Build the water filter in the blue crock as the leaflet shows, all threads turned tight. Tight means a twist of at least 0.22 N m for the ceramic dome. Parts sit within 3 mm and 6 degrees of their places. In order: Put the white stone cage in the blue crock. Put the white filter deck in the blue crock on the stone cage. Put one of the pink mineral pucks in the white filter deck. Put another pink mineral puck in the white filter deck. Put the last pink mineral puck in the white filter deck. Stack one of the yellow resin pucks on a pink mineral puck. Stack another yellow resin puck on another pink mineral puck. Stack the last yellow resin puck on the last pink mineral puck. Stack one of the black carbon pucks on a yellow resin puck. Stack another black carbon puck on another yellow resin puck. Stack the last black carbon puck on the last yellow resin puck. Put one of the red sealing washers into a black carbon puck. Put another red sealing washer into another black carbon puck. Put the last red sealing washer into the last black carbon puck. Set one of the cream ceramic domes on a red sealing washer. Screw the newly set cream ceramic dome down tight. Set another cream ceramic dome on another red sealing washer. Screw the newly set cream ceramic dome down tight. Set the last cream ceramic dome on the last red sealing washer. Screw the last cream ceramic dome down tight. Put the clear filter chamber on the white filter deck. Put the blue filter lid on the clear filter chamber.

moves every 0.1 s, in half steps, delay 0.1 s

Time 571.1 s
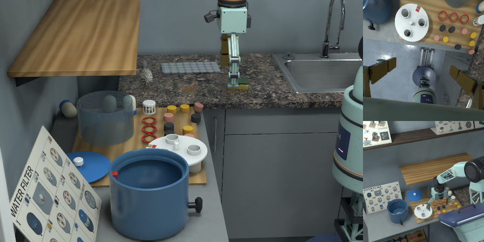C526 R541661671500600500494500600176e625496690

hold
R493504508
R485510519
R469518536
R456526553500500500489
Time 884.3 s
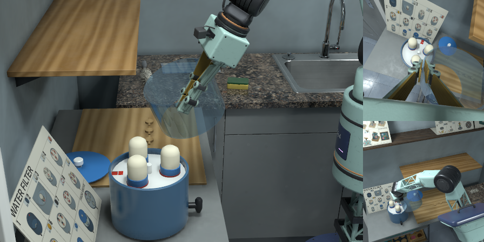C526 R504646582451587502478486596008e618508649

R476474434490512531500
R465474427486510531500
R449474428484508529500
R435478427482506525500
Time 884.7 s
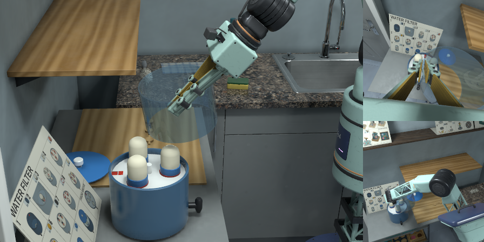C526 R498641567433574499490492599008e621510641

R428486435487506519500
R433494447491504515500
R442506462495500512500
R457514477497500508500
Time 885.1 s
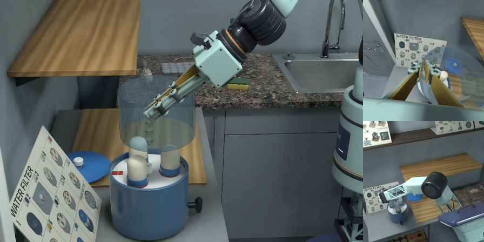C526 R485639555425566496495500600008e615518632

R479518491
R494518500
hold
hold
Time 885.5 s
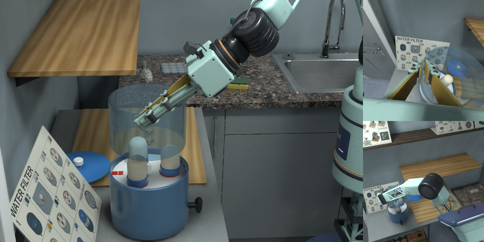C526 R480642551423564494495502600008e611522628

R500500502504500496500
hold
R500498502504500500500
R500498502
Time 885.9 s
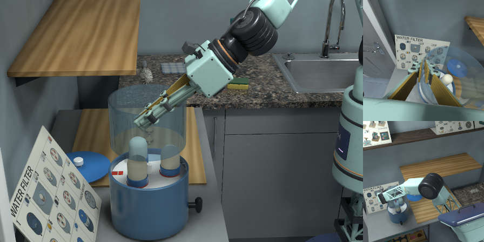C526 R480643551424565494494502600008e610522628

hold
R500502500
R500506504498500500500
R502518506492500497500
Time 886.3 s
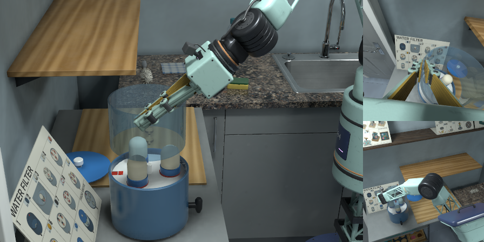C526 R479643551424564494494502600008e610522628

R502536506492500497500
R502550504
R502554500502500500500
R502548500
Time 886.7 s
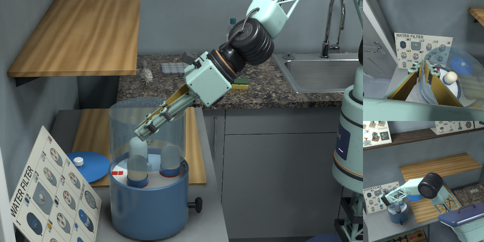C526 R479652552424565490494508600008e608523628

R502532500
R502520502
hold
hold
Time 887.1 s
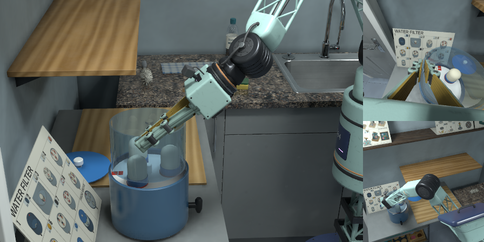C526 R479659552424564490494508600008e605527625

hold
hold
R500500500
R502504500
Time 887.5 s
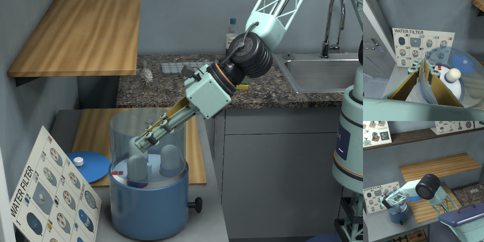C526 R479659552424565490494508600008e605527625

R502508500
R502508502
R500504504
R499500508
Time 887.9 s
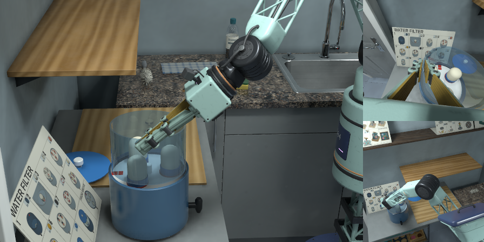C526 R479661552424564490494508600008e604528625

R501500508
R502502506
R502504502
R500508498506500500500
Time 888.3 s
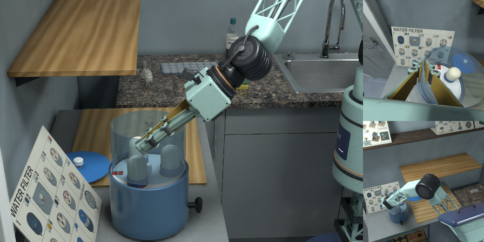C526 R479661554424565490494508599008e604527625

R500508496508500501500
R500508496508502499500
R502508496506500500500
R502510496506498500500
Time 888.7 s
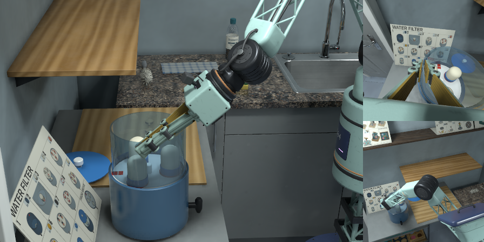C526 R479663553425565493495505600008e603529623

R502510496506500500500
R500510496506502500500
R500508496506500500500
R500508496
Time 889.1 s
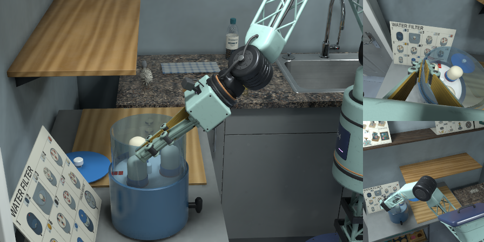C526 R479666552424565495495502600008e603531621

R502506498
hold
R500500500502500500500
hold
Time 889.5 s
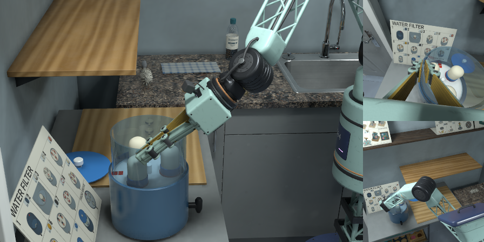C526 R480667551424565495495501600008e602532620

hold
R502498500
hold
hold
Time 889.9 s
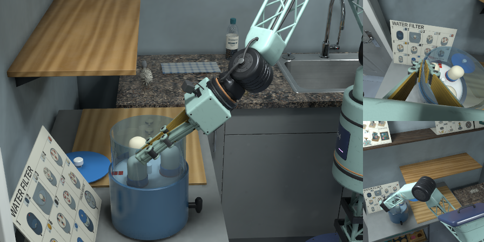C526 R479667551424565495495502600007e602532620

hold
R500500500500500500522
hold
hold
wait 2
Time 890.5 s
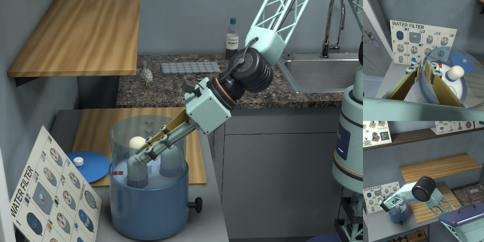C526 R480667551424565495495502600024e602532620

hold
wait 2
R512490503
R528478504
R546460505
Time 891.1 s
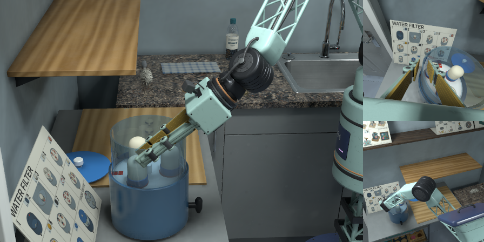C526 R480667551424565495495502600030e603531620

R554450508
R542442525
R521440548
R497444572
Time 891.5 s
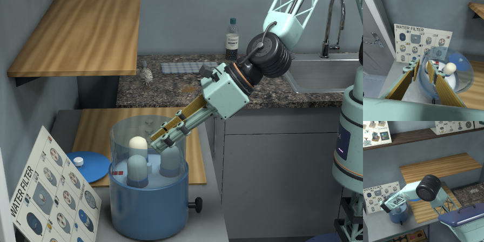C526 R490658553424564494494502600030e612523625

R482452591502502498503
R473466600502504498500
R471480604500506498508
R471492606502506500500
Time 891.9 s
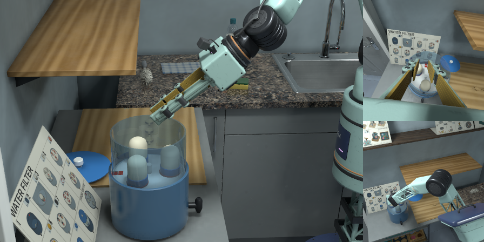C526 R488645572424565495495502600033e615513639

R469498606502506500506
R465514602502508500500
R463526598502508500505
R460540591502506500500
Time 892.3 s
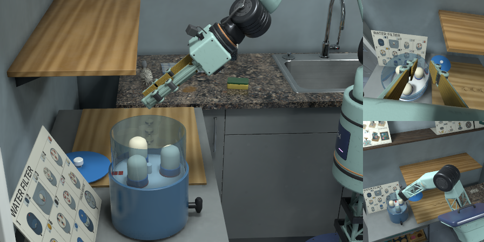C526 R481645595424565498498502600044e613510651

R456552585502506500503
R453564575502508500500
R453572565502508502500
R452578557502506502500
